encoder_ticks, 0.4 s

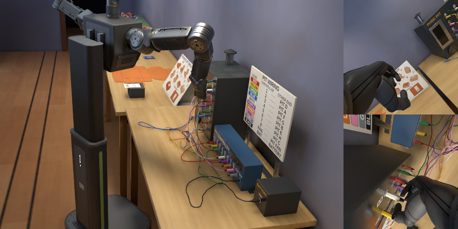R joints -25 110 -27 128 -54 -17 -48, 415 -319 294, 84 53 -9, -5 -9 -99, 9, tips 14 24 90, 14 55 91, 6 36 65, -9 33 57, -18 33 49. L joints 24 107 -53 135 22 -6 63, 401 298 353, 29 -17 -94, -82 47 -34, 13, tips 14 -22 90, 14 -58 92, 5 -37 62, -8 -34 55, -18 -33 50. Torso joints 931. Base. Camera -1005 -1518 994, 64 65 -42, 73 -68 5
1759,3305,1742,3509,1432,1859,1506,9,14,24,90,14,55,91,6,36,65,-9,33,57,-18,33,49,2327,3261,1442,3585,2294,1974,2763,13,14,-22,90,14,-58,92,5,-37,62,-8,-34,55,-18,-33,50,931,0,0,2048

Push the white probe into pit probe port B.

1759,3303,1739,3510,1430,1858,1506,2,14,29,90,15,49,91,5,37,63,-9,34,56,-18,33,50,2327,3261,1441,3586,2294,1974,2764,13,14,-21,90,14,-58,92,5,-36,62,-8,-34,55,-18,-33,50,931,0,0,2048
